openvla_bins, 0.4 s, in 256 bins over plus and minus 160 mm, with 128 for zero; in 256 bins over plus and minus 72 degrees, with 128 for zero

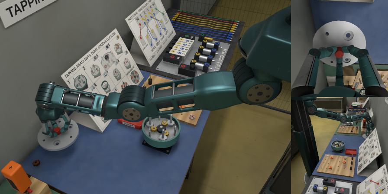R -339 127 974, 1 74 68, 60 54 -59, 17, tips 0 -17 152, 14 8 152, -16 9 152. Base. Camera 846, -1 -73 -68

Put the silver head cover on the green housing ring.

128 108 109 128 128 128 5 128 128 128 128 128 128 128 128 128 128 128 128
